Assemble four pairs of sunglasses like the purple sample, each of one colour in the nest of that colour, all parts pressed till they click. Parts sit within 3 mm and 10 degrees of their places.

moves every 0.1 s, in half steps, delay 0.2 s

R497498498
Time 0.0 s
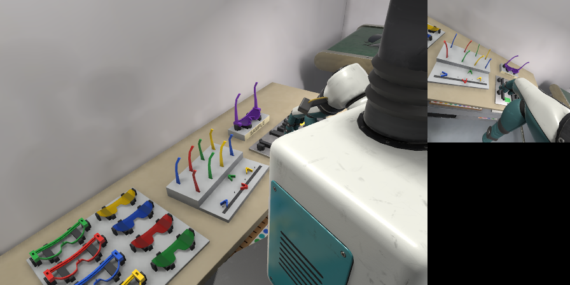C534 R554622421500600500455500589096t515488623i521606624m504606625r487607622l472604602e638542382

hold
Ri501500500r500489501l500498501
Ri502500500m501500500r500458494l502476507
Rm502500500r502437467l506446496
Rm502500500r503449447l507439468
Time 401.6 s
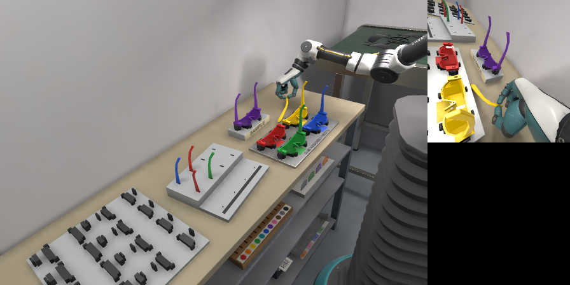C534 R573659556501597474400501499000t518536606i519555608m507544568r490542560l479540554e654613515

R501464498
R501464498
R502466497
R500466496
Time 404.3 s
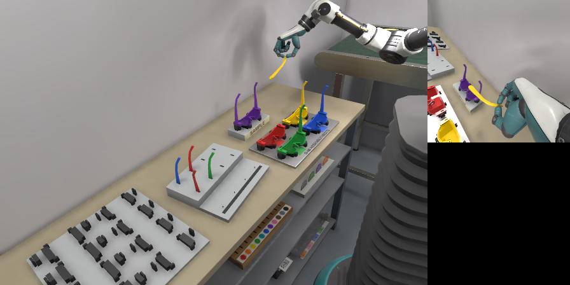C534 R568613557481595475405489528000t517536606i519555608m507544568r490542560l479540554e664600526

R483492497498538515500
R484492495498536515500
R484492495496534514500
R483492497496532514500
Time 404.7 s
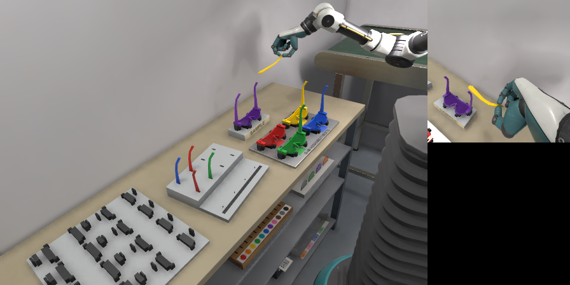C534 R564611557465591480418480554000t517536606i519555608m507544568r490542560l479540554e669604524

R489496498499522509500
hold
R499498497500500500500
hold
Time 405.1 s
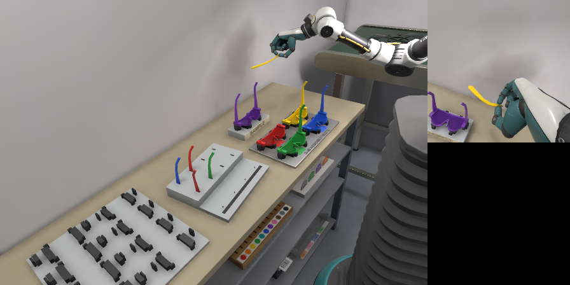C534 R561611557454588486432475569000t517536606i519555608m507544568r490542560l479540554e667610519

hold
hold
B500504499
B501510497
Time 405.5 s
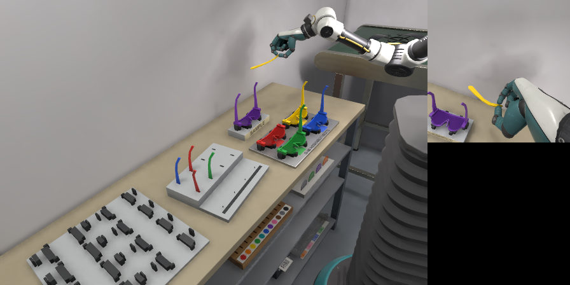C534 R561611557454588486431475569000t517536606i519555608m507544568r490542560l479540554e667610519

R500494493 B503518494
B504525491
B504533489
B505539487
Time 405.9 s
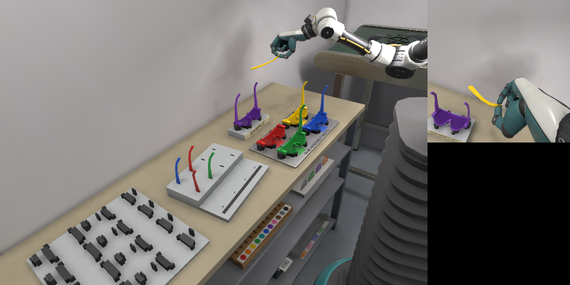C534 R561611554454588486432475569000t517536606i519555608m507544568r490542560l479540554e666610515

B506545485
B507550483
B508556482
B508560480
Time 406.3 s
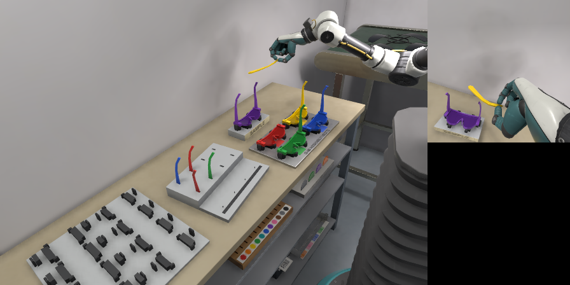C534 R557610541453588488435475572000t517536606i519555608m507544568r490542560l479540554e662610500

B509563479
B509566478
B510569477
B510570477
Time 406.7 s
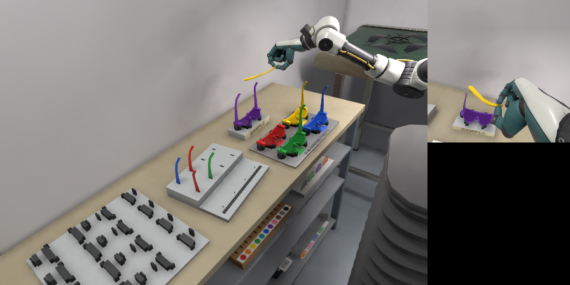C534 R552610523453588491440475576000t517536606i519555608m507544568r490542560l479540554e654610477

B510570476
B510569476
B510568477
B509567478
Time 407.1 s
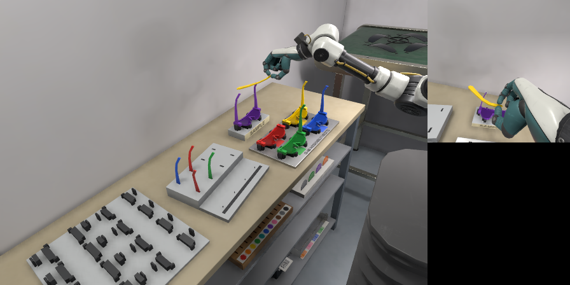C534 R544610503452588495446475580000t517536606i519555608m507544568r490542560l479540554e643610450

B509565479
B509561480
B508557480
B507552482
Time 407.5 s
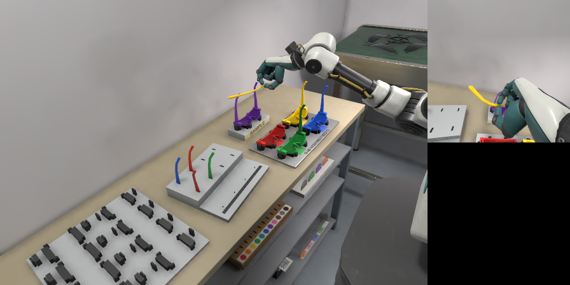C534 R536610485452588498451475584000t517536606i519555608m507544568r490542560l479540554e630610425

B506547485
B505541487
B505534488
B504528490
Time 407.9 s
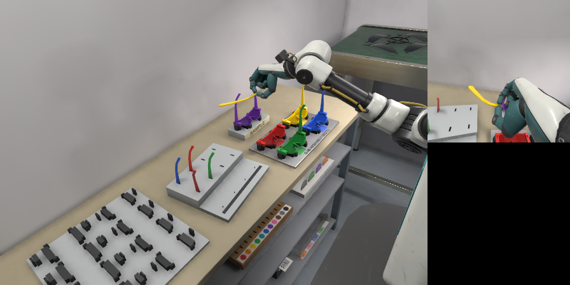C534 R528610472452588501456475586000t517536606i519555608m507544568r490542560l479540554e619610405

B502520493
B502513496
B501506498
hold
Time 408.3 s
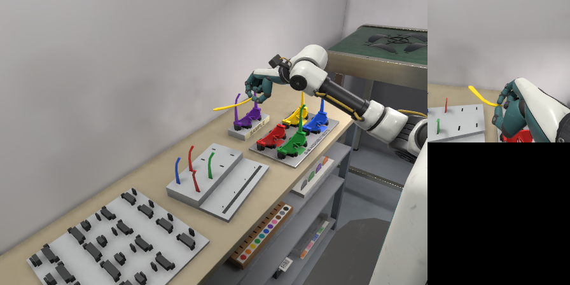C534 R524611466452588502458475587000t517536606i519555608m507544568r490542560l479540554e613610395

hold
hold
hold
hold
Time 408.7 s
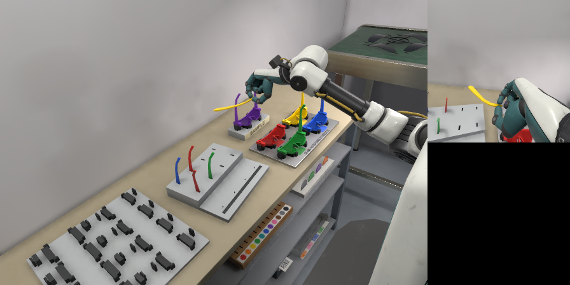C534 R524611466452588502458475587000t517536606i519555608m507544568r490542560l479540554e612610394

hold
hold
hold
hold
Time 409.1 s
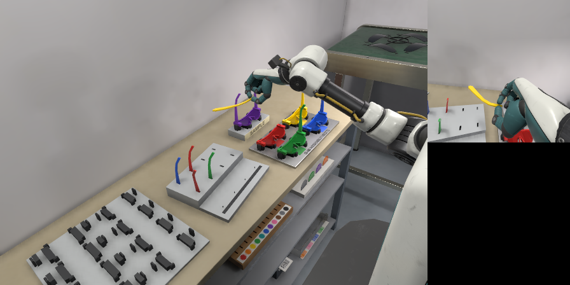C534 R524610465452588502458475587000t517536606i519555608m507544568r490542560l479540554e612610394

hold
hold
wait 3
R498520485
R496550472500502500500
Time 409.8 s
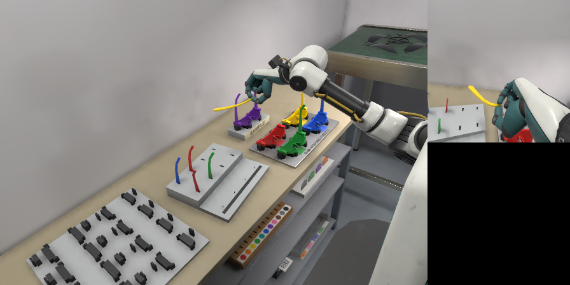C534 R524610465452588502458475587000t517536606i519555608m507544568r490542560l479540554e612610394

R495582474
R495602481
R497616489
R500620496
